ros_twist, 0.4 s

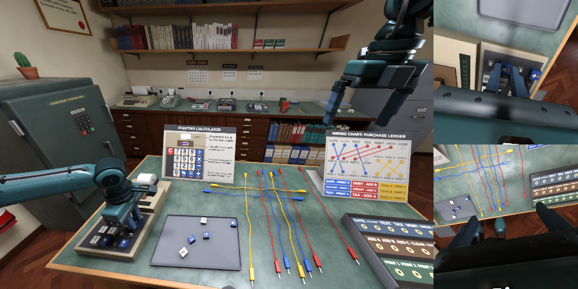R 462 -295 1198, 0 0 -100, 0 -100 0, 110. L 378 292 867, 0 0 -100, -100 4 0, 19. Base. Camera 118 6 1320, 86 6 -51, 7 -100 0

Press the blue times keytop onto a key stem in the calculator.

right_twist: {linear: {x: 0.000, y: 0.000, z: 0.000}, angular: {x: 0.00, y: 0.00, z: 0.00}}
right_gripper: {position: 0.110}
left_twist: {linear: {x: 0.001, y: -0.001, z: 0.000}, angular: {x: 0.00, y: 0.00, z: 0.00}}
left_gripper: {position: 0.013}
cmd_vel: {linear: {x: 0.000, y: 0.000}, angular: {z: 0.000}}
